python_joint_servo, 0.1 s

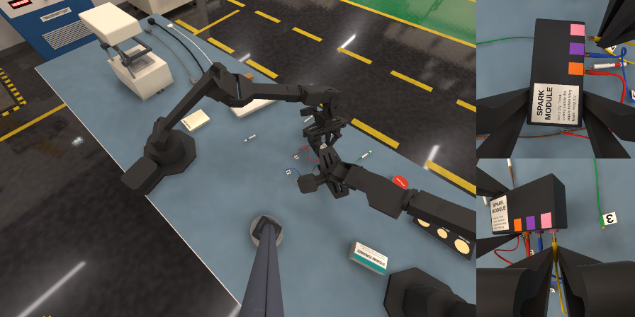R joints 72 14 108 -34 41 -47, 274 -59 75, 46 23 -86, -50 -73 -46, 4. L joints 52 45 54 24 75 104, 350 -33 71, -23 -33 -91, -84 55 1, 43. Camera -106 35 649, 40 26 -88, 54 -84 0
right.servo_j([1.255, 0.236, 1.881, -0.595, 0.721, -0.828])
right.gripper.move(0.004)
left.servo_j([0.911, 0.778, 0.935, 0.412, 1.317, 1.824])
left.gripper.move(0.043)

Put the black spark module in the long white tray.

right.servo_j([1.253, 0.217, 1.926, -0.653, 0.658, -0.764])
right.gripper.move(0.000)
left.servo_j([0.910, 0.778, 0.937, 0.413, 1.317, 1.820])
left.gripper.move(0.039)
